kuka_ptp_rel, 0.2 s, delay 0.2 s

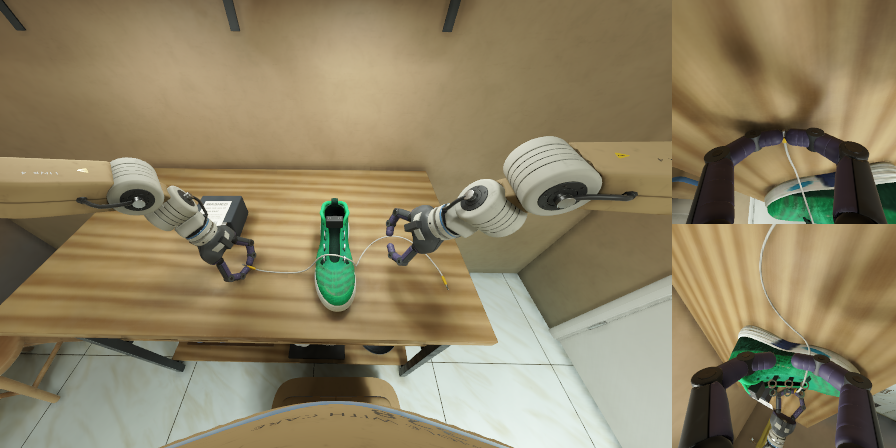R joints 100 40 -103 121 -50 -18 -19, 427 -122 102, 39 42 -82, -91 0 -42, 15, tips 0 -16 130, 0 15 131. L joints 100 40 -125 95 -41 17 -48, 412 226 3, -1 -38 -92, 96 -25 9, 2, tips 0 10 129, 0 -9 130. Torso joints 454. Base. Head 0 48. Camera 105 0 521, 67 0 -75, 0 -100 0

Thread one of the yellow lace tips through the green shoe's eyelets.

R: GRIP(15.4)
L: GRIP(13.1)
L: SET_thumb({thumb_x 0.0, thumb_y 4.8, thumb_z 0.5})
L: SET_index({index_x 0.0, index_y -5.2, index_z -0.3})
